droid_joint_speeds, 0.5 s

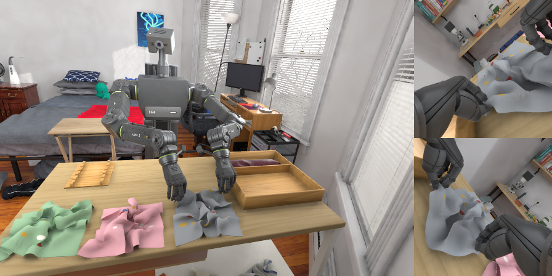R joints 70 5 -64 54 44 -61 26, 689 17 43, 2 1 -100, 94 35 3, 0, tips 14 34 104, 18 44 105, 6 47 105, -11 40 102, -23 41 92. L joints 65 30 -61 77 37 -71 47, 675 178 43, 3 1 -100, -100 -9 -3, 0, tips 13 -35 103, 18 -45 105, 3 -47 105, -11 -40 102, -23 -42 92. Torso joints 633. Base. Camera 1273 -71 499, -89 26 -37, 25 96 8

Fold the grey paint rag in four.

[0.02, 0.24, -0.04, 0.56, -0.20, -0.22, 0.48, 1.00, 0.000, 0.000, 0.000, 0.000, 0.000, 0.000, 0.000, 0.000, 0.000, 0.000, 0.000, 0.000, 0.000, 0.000, 0.000, 0.01, 0.14, 0.05, 0.32, -0.05, -0.06, 0.05, 0.99, 0.000, 0.000, 0.000, 0.000, 0.000, 0.000, 0.000, 0.000, 0.000, 0.000, 0.000, 0.000, 0.000, 0.000, 0.000, -0.002, 0.000, 0.000, 0.000]
